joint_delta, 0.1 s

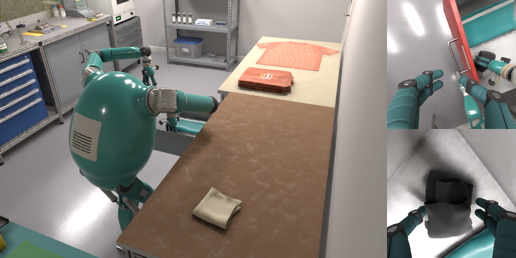R joints 85 31 -83 98 64 -78 29, 398 -6 654, 0 0 -100, 50 86 0, 90, tips 0 -54 145, 12 53 146, -12 53 146. L joints 92 72 -57 112 -84 91 -42, 468 201 904, -2 -8 -100, -24 -97 9, 30, tips 0 24 146, 12 -23 147, -12 -23 147. Torso joints 406. Base. Camera -887 -1055 1738, 70 48 -53, 56 -83 -3

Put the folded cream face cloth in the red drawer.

R502502502504502497501501t500500500i500500500m500500500 L500500500500500500500501t500500500i500500500m500500500 B500500500
